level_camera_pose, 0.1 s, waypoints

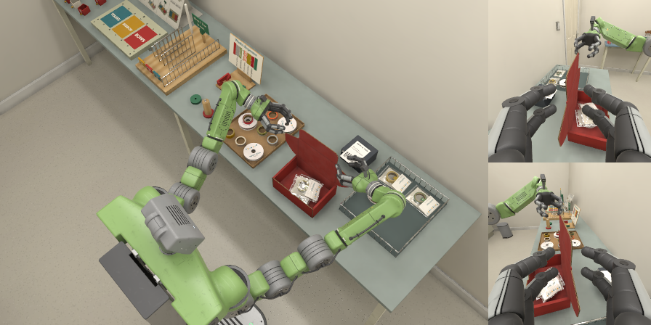R 251 1490 873, -50 31 81, 84 -5 54, 39, tips 18 -29 146, 18 26 146, -18 26 146, -18 -27 146. L 34 1483 1077, 82 31 -49, -52 5 -85, 42, tips 18 29 147, 18 -29 146, -18 -29 146, -18 29 146. Base. Camera 1789, -8 85 52, 100 9 0
R563872468450531581584495554039t500500500i500500500m500500500r500500500 L508871519582531451448505415042t500500500i500500500m500500500r500500500 B500500500

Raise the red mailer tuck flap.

R563873469451531581585495553042i500503500m500503500r500498500 L511871518582531452448505415042 B499500500
